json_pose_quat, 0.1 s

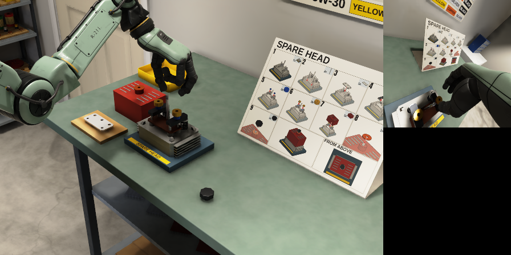R 734 141 203, 0 1 -100, 64 -77 -1, 34, tips 19 30 149, 31 83 150, 8 82 150, -14 48 80. Base. Camera 111 -810 785, 49 69 -53, 81 -58 0
{"arm": {"position": [0.734, 0.141, 0.203], "rotation": [0.004, -0.940, -0.340, -0.002], "gripper": 0.034, "thumb": [0.019, 0.030, 0.149], "index": [0.031, 0.083, 0.150], "middle": [0.008, 0.082, 0.150], "ring": [-0.014, 0.048, 0.080]}, "base": [0.000, 0.000, 0.000]}

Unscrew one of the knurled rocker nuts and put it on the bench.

{"arm": {"position": [0.733, 0.131, 0.196], "rotation": [-0.001, -0.949, -0.315, 0.001], "gripper": 0.033, "index": [0.031, 0.082, 0.149]}}
